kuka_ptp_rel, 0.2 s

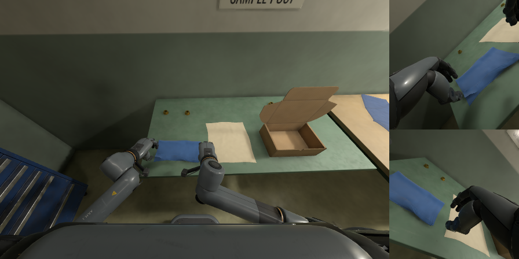R joints 4 32 -64 125 -32 -80 74, 414 -38 123, 25 0 -97, 97 -4 24, 36, tips 17 21 123, 26 73 124, 6 73 125, -15 74 120. L joints -24 43 -24 134 0 -45 34, 431 206 119, 23 -6 -97, -94 23 -24, 36, tips 17 -21 123, 26 -73 125, 6 -73 124, -15 -73 121. Torso joints 744. Base. Head 0 52. Camera 125 1 692, 61 0 -79, 0 -100 0

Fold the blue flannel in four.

R: PTP_REL {A1 0.07, A2 -0.03, A3 0.68, A4 0.92, A5 1.51, A6 -0.82, A7 -1.09}
R: GRIP(36.3)
L: PTP_REL {A1 1.09, A2 1.17, A3 0.09, A4 0.79, A5 1.96, A6 -1.89, A7 -0.36}
L: GRIP(36.2)
